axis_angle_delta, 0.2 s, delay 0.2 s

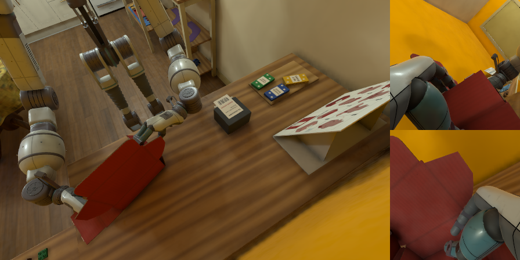R 639 -209 64, 0 96 -29, 100 2 4, 4, tips 25 40 153, 25 74 154, 9 54 90. L 587 -35 114, 30 -74 -60, -22 56 -80, 86, tips 22 -5 153, 30 -111 154, 6 -111 154. Base. Camera 952 35 688, -49 18 -85, 50 86 -11

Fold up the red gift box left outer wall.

right position: -0.1 0.0 -1.2; rotation: 0.92 0.34 -0.16 1.9; gripper: 0.7; thumb: -0.4 -0.2 0.0; index: -0.2 0.4 0.1; middle: 0.0 0.0 0.0
left position: 0.4 -0.4 0.3; rotation: -0.67 -0.46 0.58 0.1; gripper: 8.5; thumb: -0.2 -0.1 0.0; index: 0.0 -0.3 0.0; middle: 0.0 -0.3 0.0
base: 0.0 0.0 0.0
